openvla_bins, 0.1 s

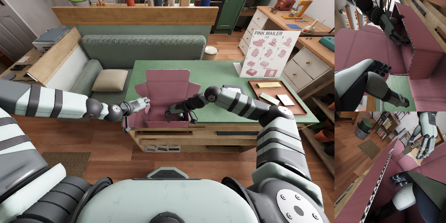R 44 35 668, -2 53 85, -98 -20 10, 81, tips 12 -12 103, 18 89 104, 4 89 104, -11 90 102. L -143 -23 613, -13 5 99, -85 50 -14, 78, tips 12 7 104, 18 -84 105, 3 -84 105, -10 -83 102. Base. Head 0 57. Camera 1442, 0 -54 -84

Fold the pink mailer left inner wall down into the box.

128 128 128 128 128 128 255 128 128 128 128 128 128 128 128 128 128 128 128 126 128 127 120 124 107 255 128 128 128 128 128 128 128 128 128 128 127 128 128 128 128 128 128
